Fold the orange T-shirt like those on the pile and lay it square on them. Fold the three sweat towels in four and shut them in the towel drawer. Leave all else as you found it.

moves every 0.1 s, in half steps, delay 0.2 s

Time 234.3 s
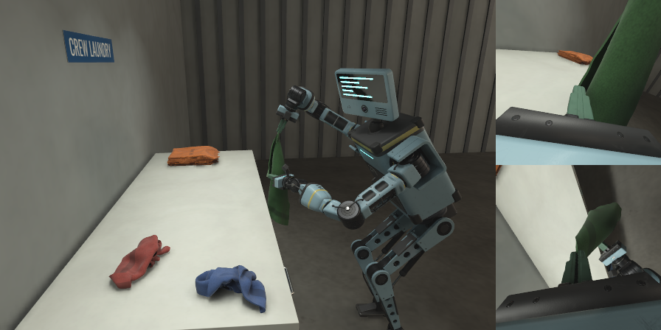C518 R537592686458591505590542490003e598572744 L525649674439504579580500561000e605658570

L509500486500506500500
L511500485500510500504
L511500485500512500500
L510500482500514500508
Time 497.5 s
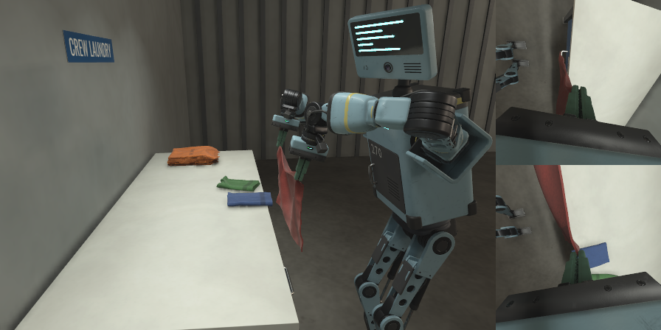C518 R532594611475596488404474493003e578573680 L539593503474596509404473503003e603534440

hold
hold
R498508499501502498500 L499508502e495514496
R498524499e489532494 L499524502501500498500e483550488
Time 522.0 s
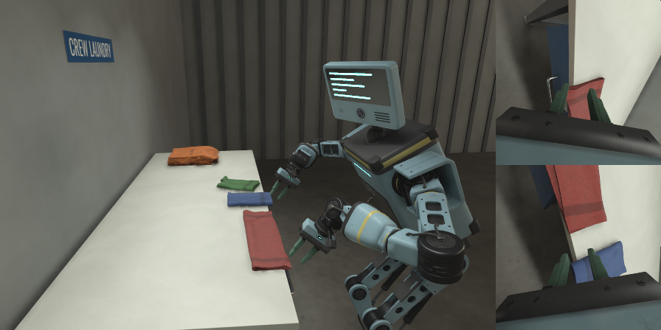C518 R527655623448584487415447495036e591618698 L536655490447584507416447512036e609613423

R497486497 L495486502
L502498501
hold
hold
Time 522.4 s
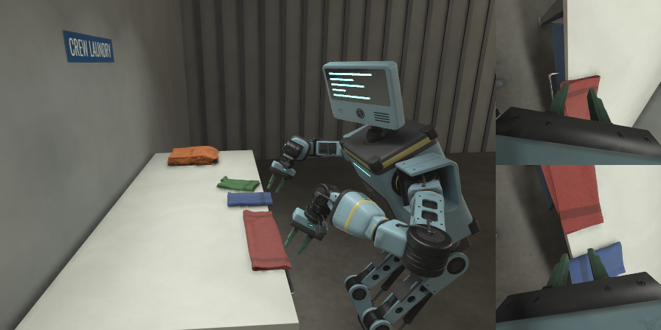C518 R526650622455588487411454495036e586617695 L534650491454588508412453512036e604611425

hold
hold
L499500502
hold
L498502499
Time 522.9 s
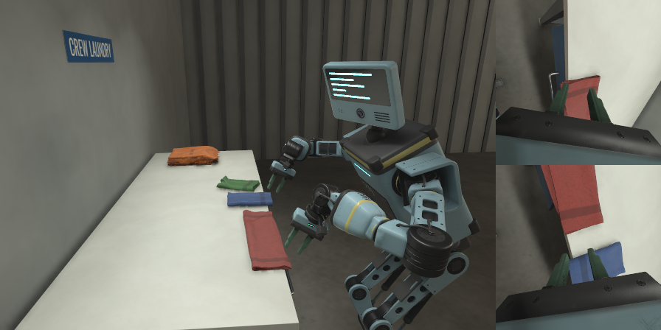C518 R526650622455588487411454495036e586617695 L534650491454588508412453511036e604611425

hold
L500500500
L499500508499504497500
L499502523497510497500
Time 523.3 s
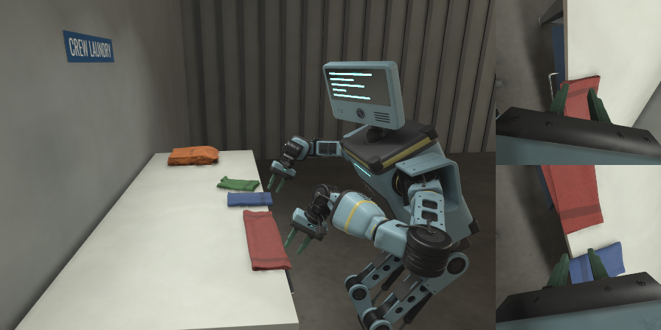C518 R526650622455588487411454495036e586617695 L534650491454588508412453511036e604611425

L498506537493518496503
L495508551490524492500e449500527
Re501492503 L495506559491528490500
L496506562491528490500
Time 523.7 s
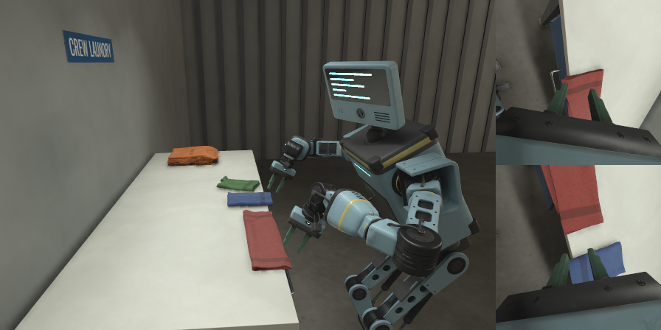C518 R526650622455588487411454495036e586617695 L533651498459591509413458525039e596612429

L496508562490528492500
L495510559490528492500
L495508559491528490503
L496508560491530490500
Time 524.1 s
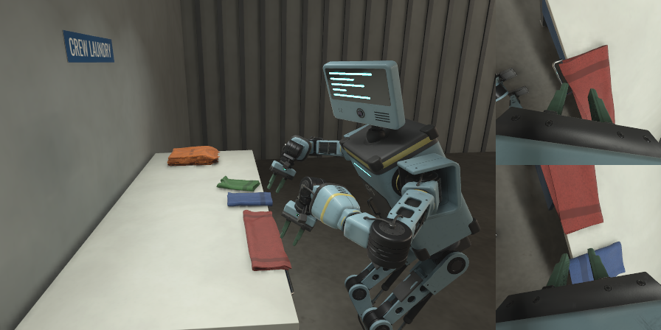C518 R526650622455588487411454495036e586616696 L532653512467594510418466546039e584613438

L496508560490530492500
L496508560490528492500
L495506559490528492500e456492555
L495506559491528490500
